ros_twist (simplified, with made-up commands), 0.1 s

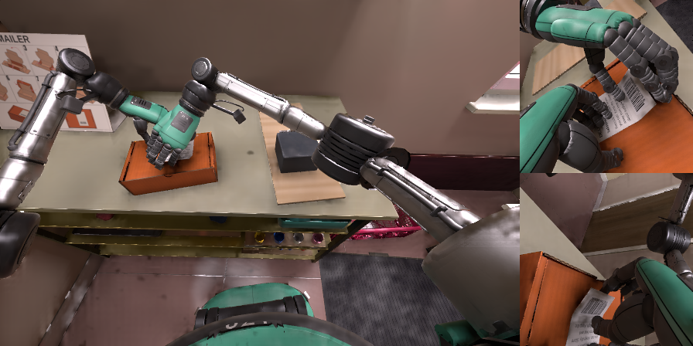R 494 175 93, 17 51 -85, -93 36 3, 37, tips 15 26 124, 21 67 126, 4 89 126, -13 90 122, -28 89 109. L 551 214 87, -5 3 -100, -7 100 4, 40, tips 15 -20 124, 21 -77 126, 4 -73 125, -13 -75 122, -27 -77 109. Base. Head -7 44. Camera 145 -10 440, 61 -9 -79, -12 -99 2

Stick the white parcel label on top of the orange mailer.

right_twist: {linear: {x: 0.000, y: 0.000, z: 0.000}, angular: {x: 0.00, y: 0.00, z: 0.00}}
right_gripper: {position: 0.036}
right_thumb: {thumb_x: 0.000, thumb_y: 0.000, thumb_z: 0.000}
right_index: {index_x: 0.000, index_y: 0.000, index_z: 0.000}
right_middle: {middle_x: 0.000, middle_y: 0.000, middle_z: 0.000}
right_ring: {ring_x: 0.000, ring_y: 0.000, ring_z: 0.000}
right_little: {little_x: 0.000, little_y: 0.000, little_z: 0.000}
left_twist: {linear: {x: 0.000, y: 0.000, z: 0.000}, angular: {x: 0.00, y: 0.00, z: 0.00}}
left_gripper: {position: 0.048}
left_thumb: {thumb_x: 0.000, thumb_y: 0.000, thumb_z: 0.000}
left_index: {index_x: 0.008, index_y: 0.012, index_z: -0.001}
left_middle: {middle_x: 0.000, middle_y: -0.010, middle_z: -0.001}
left_ring: {ring_x: 0.000, ring_y: 0.000, ring_z: 0.000}
left_little: {little_x: 0.000, little_y: 0.000, little_z: 0.000}
cmd_vel: {linear: {x: 0.000, y: 0.000}, angular: {z: 0.00}}
head: {pan: 0.00, tilt: 0.00}
